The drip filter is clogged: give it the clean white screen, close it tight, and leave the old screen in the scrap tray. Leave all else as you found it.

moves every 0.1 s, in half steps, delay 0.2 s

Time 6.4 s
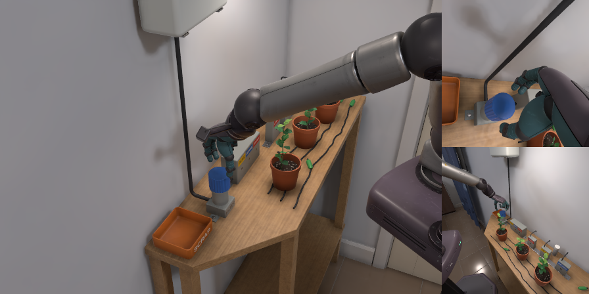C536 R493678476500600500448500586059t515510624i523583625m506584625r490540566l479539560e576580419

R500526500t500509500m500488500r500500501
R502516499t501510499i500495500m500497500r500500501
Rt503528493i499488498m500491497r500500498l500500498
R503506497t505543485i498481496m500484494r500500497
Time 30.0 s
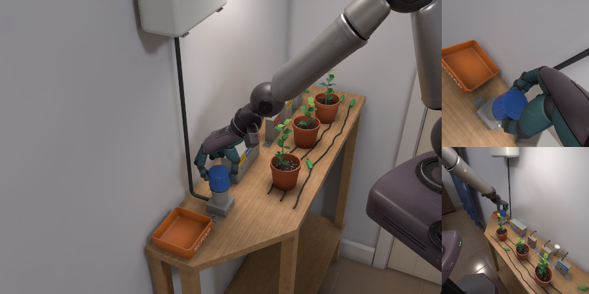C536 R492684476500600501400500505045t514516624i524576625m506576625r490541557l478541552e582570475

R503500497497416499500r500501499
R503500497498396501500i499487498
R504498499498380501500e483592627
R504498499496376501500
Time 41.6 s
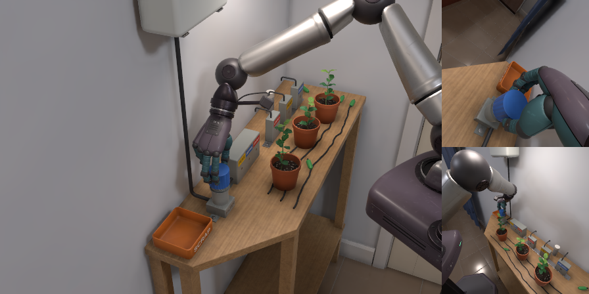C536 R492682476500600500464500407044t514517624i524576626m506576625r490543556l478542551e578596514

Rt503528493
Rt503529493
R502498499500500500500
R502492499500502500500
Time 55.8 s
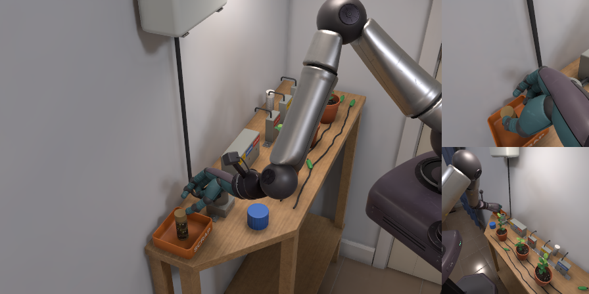C536 R476681457424561480475499597023t515521624i515573625m506543574r490540566l478540559e565586488

R551428610512484490500t500499500i500501500r500499500
R553428609512484490500r500499500
R554428611512484490500r500500501
R554432613511484488500
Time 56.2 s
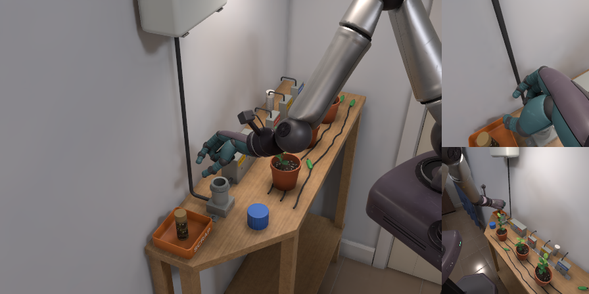C536 R485669475429567478466495594020t515522624i515571625m506543574r490540566l478540559e589572490

R555438615511486488500
R556448617510488486500
R555458621510490486500
R556468625512492484500
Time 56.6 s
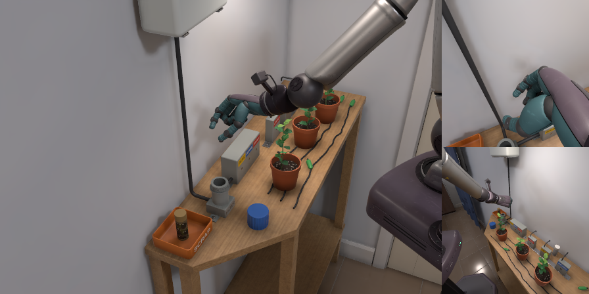C536 R494658494436573476457492590022t515521624i515573625m506543574r490540566l478540559e607564481

R557478627512492484500
R556488625511496482500
R555500627511498482500
R552512624511500482500
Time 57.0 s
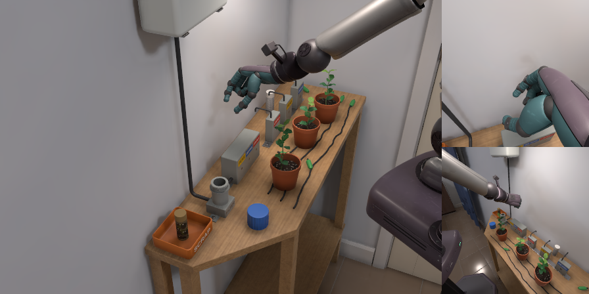C536 R504653515444580478452490587022t515521624i515573625m506543574r490540566l478540559e614562479

R552522624511502482500
R554530624510504480500
R551536622510506480500
R550540620510506480500
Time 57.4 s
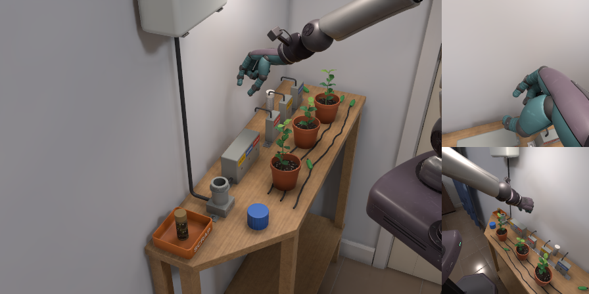C536 R513655537453587483451491586022t515521624i515573625m506543574r490540566l478540559e612564483

R550542619510506480500
R550542619510508480500
R550542619510508480500
R548542619510508480500
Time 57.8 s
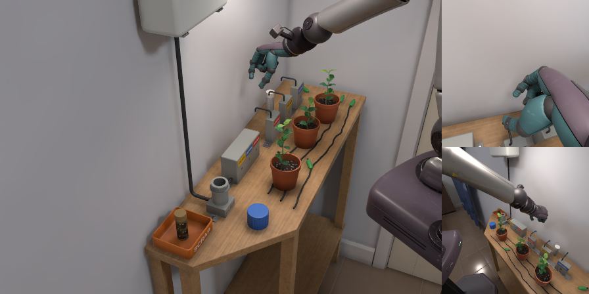C536 R522663558464593489452492587022t515521624i515573625m506543574r490540566l478540559e607568491

R549544617512506479500
R544550606513506481500
R539558591511504482500
R525558559508502485500
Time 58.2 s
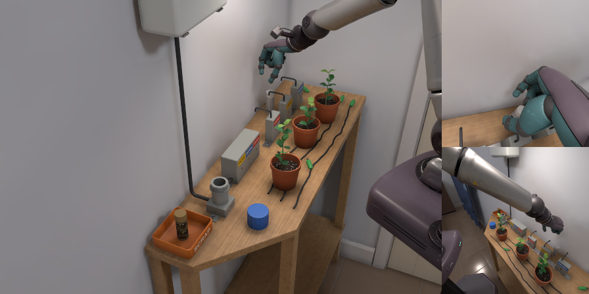C536 R530671579475597496455492589022t515521624i515573625m506543574r490540566l478540559e600574500

R514552531505500490500
R505534509505500494500
hold
hold
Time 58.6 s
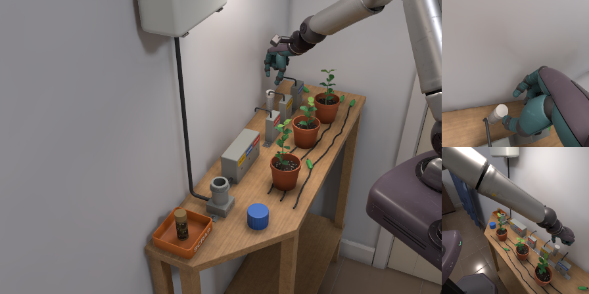C536 R534680589483599500455492589022t515521624i515573625m506543574r490540566l478540559e596579506

hold
hold
hold
R498514501
R496530501
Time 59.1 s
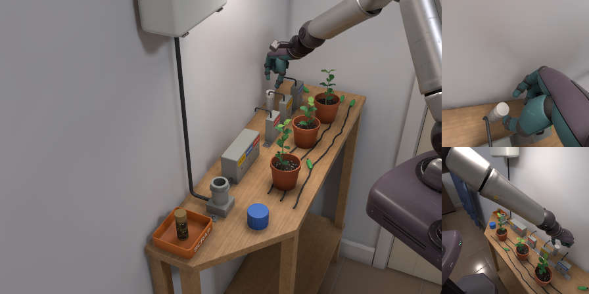C536 R534682589484599501455491589022t515521624i515573625m506543574r490540566l478540559e595579506

R494542502
R496544501t500505500i500495500
R497540499
R499534498t500505500i500495500
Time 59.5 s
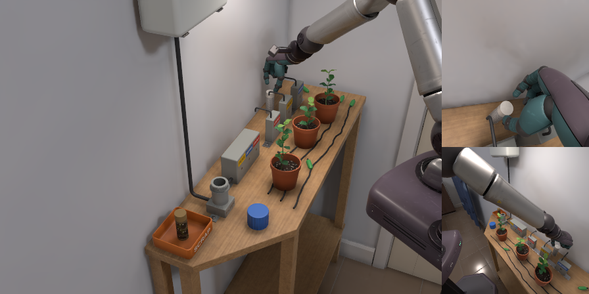C536 R533688590484599501455491589021t515521624i515572625m506543574r490540566l478540559e594582509

R499522498t500504500i500495500
Rt500504500i500495500
Rt500504500i500497500
Rt500504499i500496499r500500499
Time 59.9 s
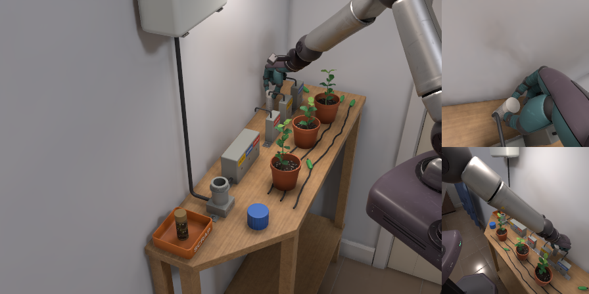C536 R533692590484599501455491589014t515527625i515567626m506543574r490540566l478540559e593585511

Rt500508498i501491498m500500497r500500497l501500498
Rt501512496i502487496
Rm500500497r500500497l501500497
Rt501513497i502486496m500500497r500500497
Rt501514497m500500497r500500497l500500498
R504486499i502487497m500500497r500500497l500500498
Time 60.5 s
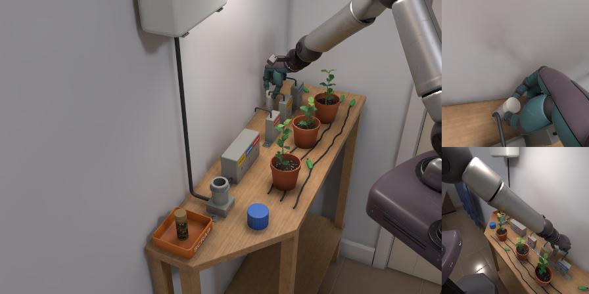C536 R533692590484599501455491589012t515527624i515565625m507544570r490540563l479540556e593585511

R504466499500498500500
R507434496500496500500m500500497r500500497l500501498
R512402490500490500500
R517380482500484500500
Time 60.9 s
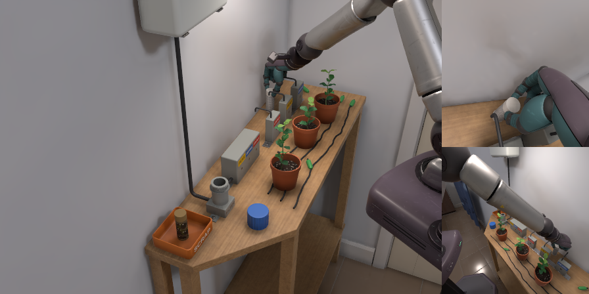C536 R533688590484599501454491589012t515528624i516565626m507544567r490540560l479540554e594583509

R523368474500480500500m500500497r500501498l500501498
R515374455500476500500
R499388431498472501500e548454439
R476422405498470501500m500501499r499501499
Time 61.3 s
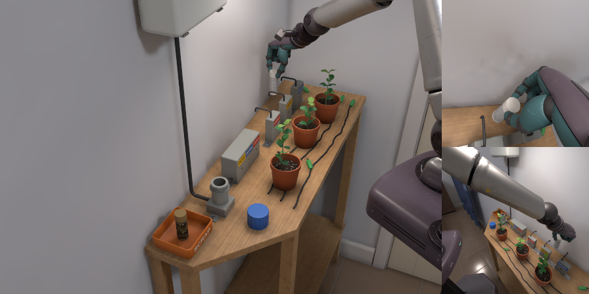C536 R536667586484599500445491583012t515528624i516565626m507544564r490541557l478541552e604573501

R456458388500472500500
R445490377500474500500
R437506373500476500500r500502499
R439512372498476501500
